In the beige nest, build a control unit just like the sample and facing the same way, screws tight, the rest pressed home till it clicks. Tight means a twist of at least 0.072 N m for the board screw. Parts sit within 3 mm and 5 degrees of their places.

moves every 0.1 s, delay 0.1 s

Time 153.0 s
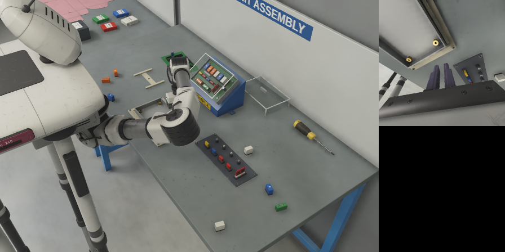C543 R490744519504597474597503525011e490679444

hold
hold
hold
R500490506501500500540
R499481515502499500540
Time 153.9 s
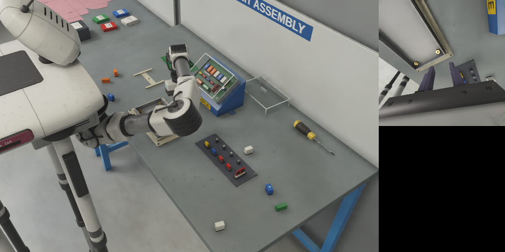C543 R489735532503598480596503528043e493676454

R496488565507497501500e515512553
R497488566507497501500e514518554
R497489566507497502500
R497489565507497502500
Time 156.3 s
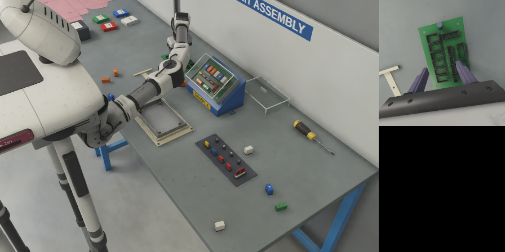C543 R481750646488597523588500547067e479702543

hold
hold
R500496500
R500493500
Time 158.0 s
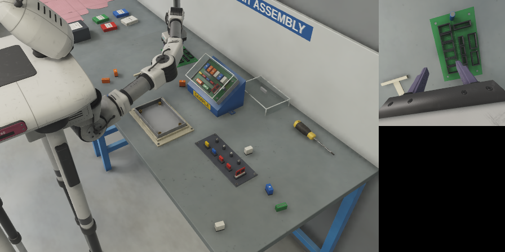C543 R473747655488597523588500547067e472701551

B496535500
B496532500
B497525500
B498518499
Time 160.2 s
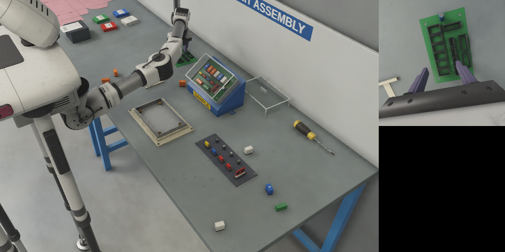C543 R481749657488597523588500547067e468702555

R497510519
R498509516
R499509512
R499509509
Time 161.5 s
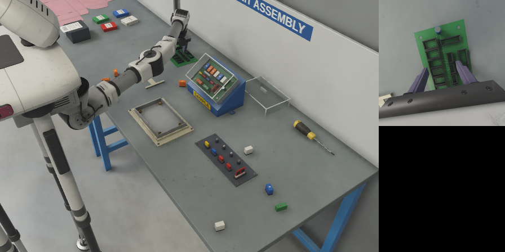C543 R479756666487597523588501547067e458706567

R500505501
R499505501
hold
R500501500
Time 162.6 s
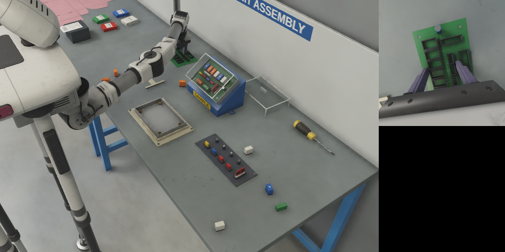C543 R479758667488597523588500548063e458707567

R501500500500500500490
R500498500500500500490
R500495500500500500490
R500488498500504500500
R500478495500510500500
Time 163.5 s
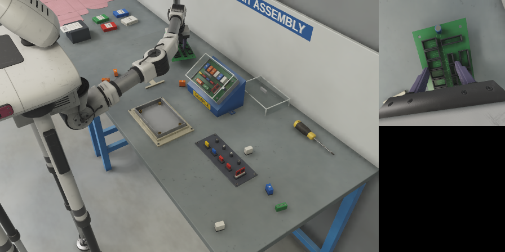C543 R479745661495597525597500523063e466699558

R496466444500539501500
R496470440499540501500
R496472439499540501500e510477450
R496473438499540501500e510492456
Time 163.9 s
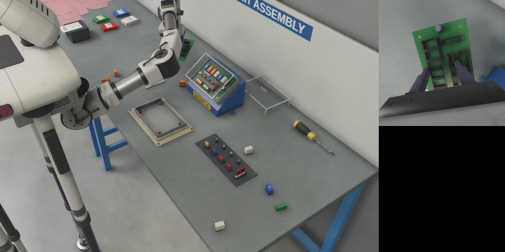C543 R478730638509596525594500466063e475684533

R496473438499541501500e506491458
R496474438499541500500e504492461
R495474437499541500500e500489461
R495478435500540500500
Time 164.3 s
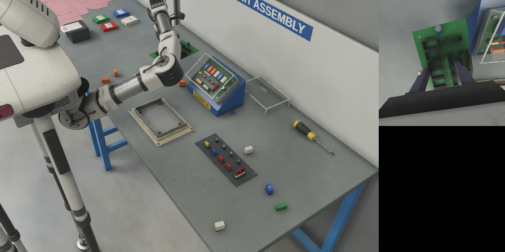C543 R476719611521597516558500419063e478680514

R494483434499540500500
R493489433499541501500
R493500433499541501500
R493514435499541501500
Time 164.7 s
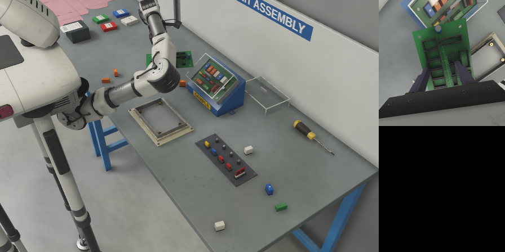C543 R474711583526597501502501400063e475672495

R493529443499540501500
R493545456499540500500e501515473
R494553470500539500500e510526486
R496553483500534501500e510522496
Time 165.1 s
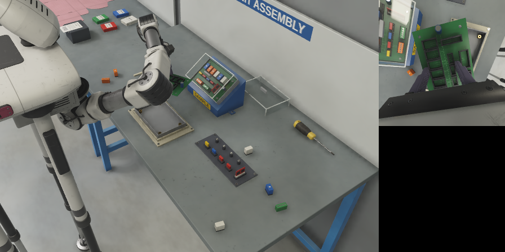C543 R472723559522597486445500416063e471672478

R497544491500526501500
R498528496500515500500
R499514499500506500500
hold
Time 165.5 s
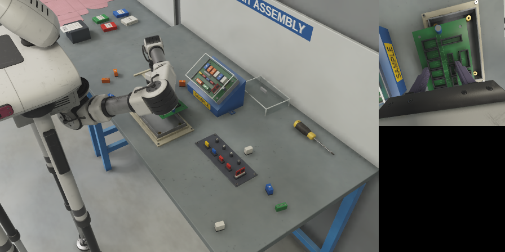C543 R470742554514597479417500444063e474678477

hold
R500499500
R500500500
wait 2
R498500493
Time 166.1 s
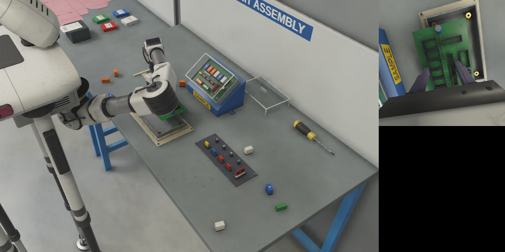C543 R470743554514597479417500445063e475679477

R496501486500500499500
R494503478
R492506474
R493511479
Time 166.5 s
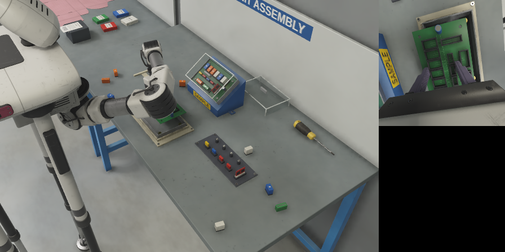C543 R469744549515597479417501445063e473679472

R496513487500500500500
R498511494
R499508498
R500507500
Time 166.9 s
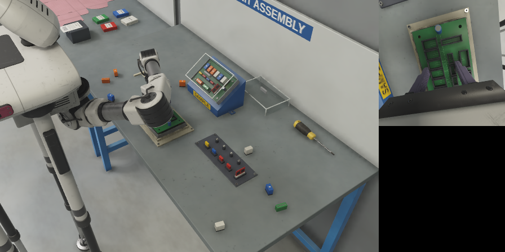C543 R467749542515597479417501445063e471681465

R501508501
R501510500
R500510500
R501509501
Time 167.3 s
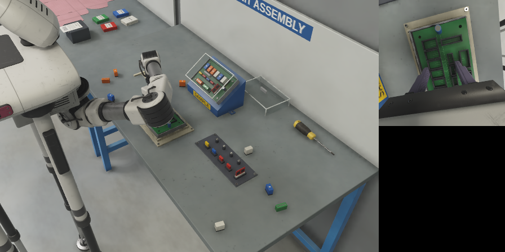C543 R467751542513597477417498445063e472682467

hold
hold
hold
R501501500
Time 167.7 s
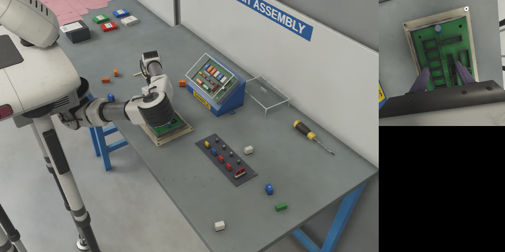C543 R467751542511596476417496445063e472682467

R501496500
R501493501e498500495
R500492500e499500498
R500495500
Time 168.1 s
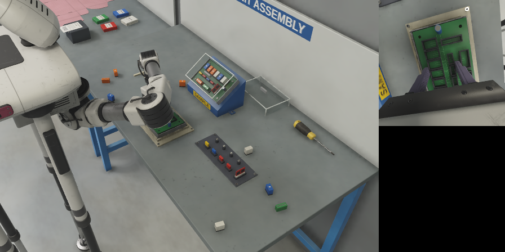C543 R467749542515597479417501445063e471682466

R500497500
hold
hold
hold
R501501501501500499500
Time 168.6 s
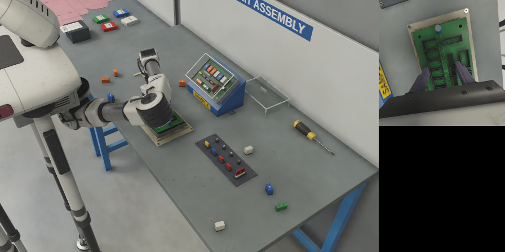C543 R467748542515597479417501445063e471681465

R502502501501500498500
R502504501
R501506501500500499500
R500507501
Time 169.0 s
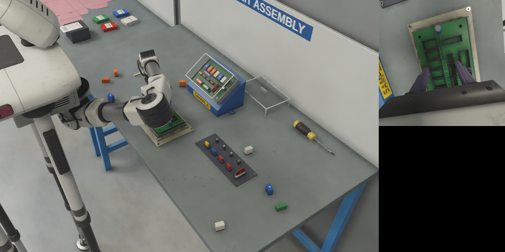C543 R468750543517596480417503445063e471681465

R500508500
R500510499
R500511499
hold
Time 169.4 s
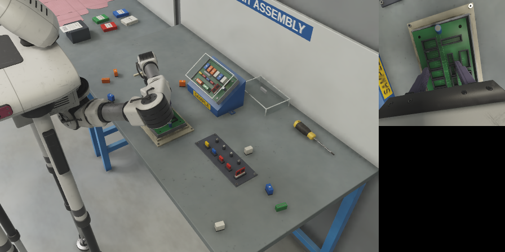C543 R468751543520596481417507445062e471682465

R499509499
hold
hold
R499503499
R499497499
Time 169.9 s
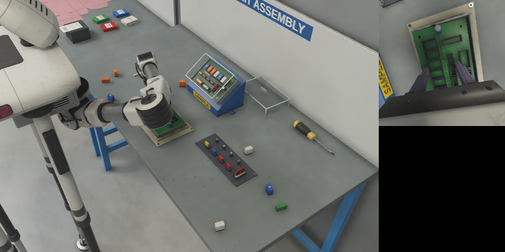C543 R468751543520596482417507445063e471682465

R499494499
R500493500
R500495500
hold
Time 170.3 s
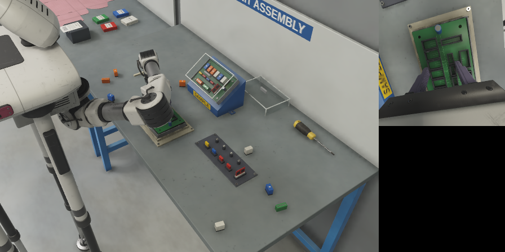C543 R468749543517596480417503445063e471681466

R500499500
hold
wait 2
R499500500499501501500
R498501499
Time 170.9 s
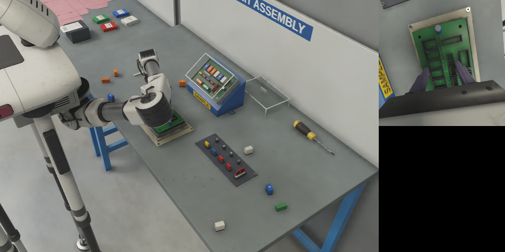C543 R468749543517596480417503445063e471681465

R499503499499500501500
R500505499
R500507500
R499508500
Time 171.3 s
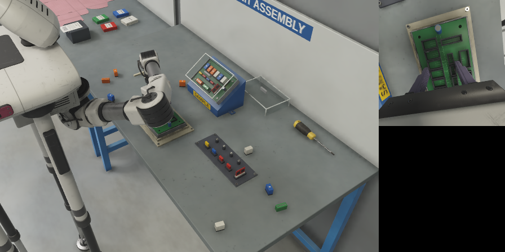C543 R467751542516596478416501445063e471681466

R499508500
R500506500
R500504500
hold
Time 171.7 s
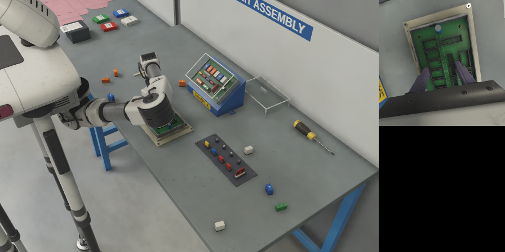C543 R467753542515596478416500445063e472682467

hold
R500501500
R500501500501500498514
R500500500500500499505
R500501500500500499500
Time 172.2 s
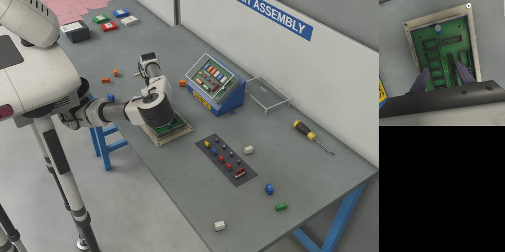C543 R467753542515596478416501445063e472682467

hold
R499499499
R500492500
R502483499
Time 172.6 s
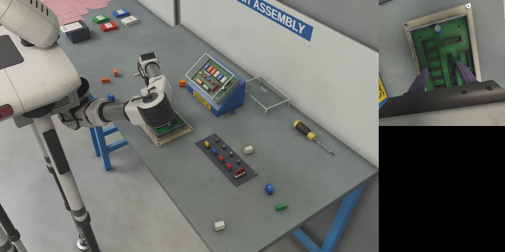C543 R467752542516596478416501445068e472682467

R510475494502500501500
R521473487503500502500e487502474
R534479478504500503500e485511466
R544488471505500504460e483516464
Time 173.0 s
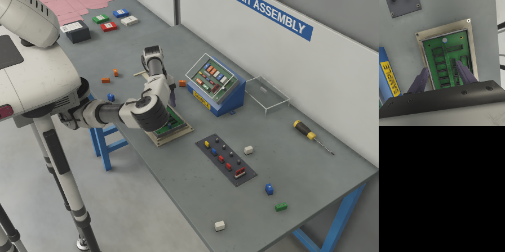C543 R473742539514597482417502445068e468680461

R550494468505500504460e484519467
R551497468505500504460
R551499468505500504500
R551501467505500503460
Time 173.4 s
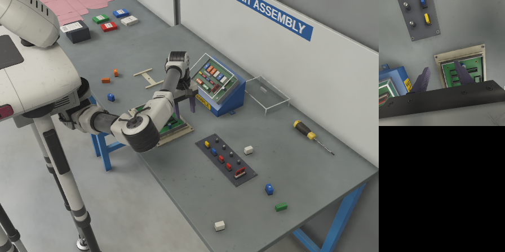C543 R495739525507599489416500445052e461688447

R551504467506500503467
R549507469505500503500
R541514475504500503500
R530519482503500502500
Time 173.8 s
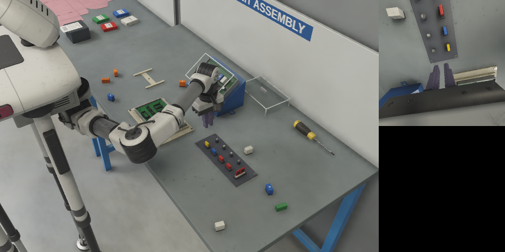C543 R516741511501600497416500445012e459695442

R516517491
R506511497501500500500
R501505500
hold
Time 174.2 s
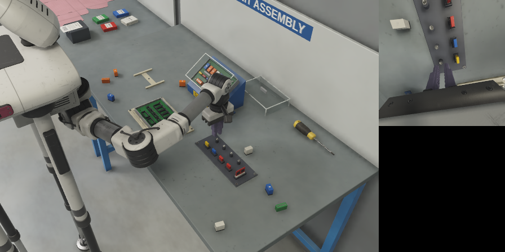C543 R522747508499600501416500445012e461700442

R500501501
hold
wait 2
R501510501e502509500
R502519502500500499500
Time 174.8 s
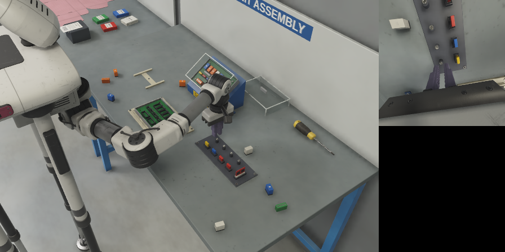C543 R522748508500600500416500445012e461700442

R502518502
R501510500
R500505500
R500504500
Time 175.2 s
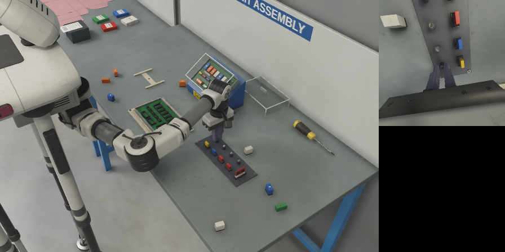C543 R523754508500600500416501445012e461704442

hold
hold
R500501500500500500488
hold
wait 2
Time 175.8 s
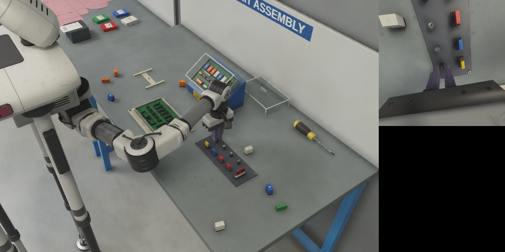C543 R523755508501600500416501445012e461704442

hold
hold
R500495500
R500482500
R492472505
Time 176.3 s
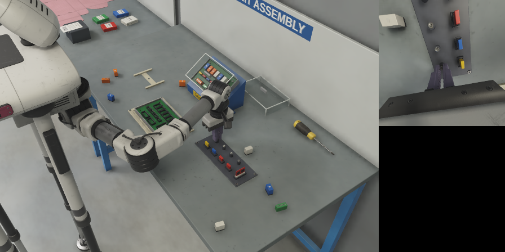C543 R523754508500600500416501445008e461704442

R477471514
R464479522
R454488528499500501500
R449495531
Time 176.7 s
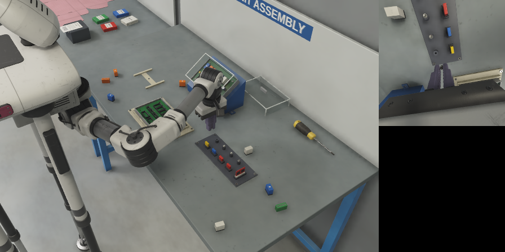C543 R514743514501600500416501445008e460698441

R448499532
R453503529e504500504
R462509523e505503504
R475512515
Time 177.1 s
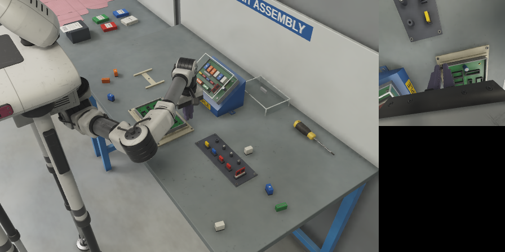C543 R493742526501600499416500445008e460695443

R488510507
R496506503
R500503501
hold
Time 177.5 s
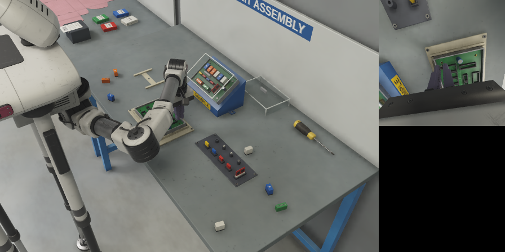C543 R486746530500600499416500445008e461696444

hold
hold
hold
R500505500501500500500
R500510499
